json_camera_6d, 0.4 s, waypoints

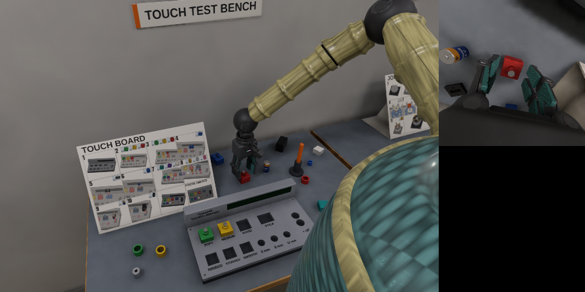R 95 95 1098, 2 79 61, -89 30 -36, 55. Base. Camera 799, -1 -79 -61
{"arm": {"position": [0.095, 0.095, 1.098], "rotation": [0.465, 0.533, -0.707, -0.885, 0.298, -0.357], "gripper": 0.055}, "base": [0.000, 0.000, 0.000]}

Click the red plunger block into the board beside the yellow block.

{"arm": {"position": [0.096, 0.110, 1.110], "rotation": [0.464, 0.535, -0.706, -0.885, 0.298, -0.357], "gripper": 0.055}, "base": [0.000, 0.000, 0.000]}
